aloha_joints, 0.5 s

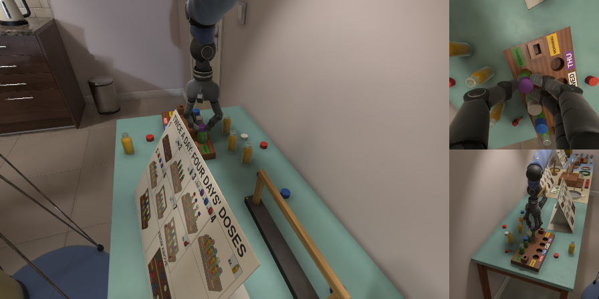R joints 98 28 -117 105 -66 1 30, 718 -104 107, 0 0 -100, -72 70 1, 18, tips 0 -21 175, 15 20 177, -15 19 177. Torso joints 759. Camera 337 -680 543, 51 59 -62, 79 -62 6
[1.714, 0.489, -2.040, 1.840, -1.149, 0.017, 0.523, 0.12, 0.000, -0.021, 0.175, 0.015, 0.020, 0.177, -0.015, 0.019, 0.177, 0.759]

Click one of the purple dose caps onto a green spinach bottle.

[1.728, 0.494, -2.031, 1.852, -1.164, 0.026, 0.531, 0.02, 0.000, -0.002, 0.167, 0.015, 0.005, 0.172, -0.015, 0.005, 0.172, 0.759]
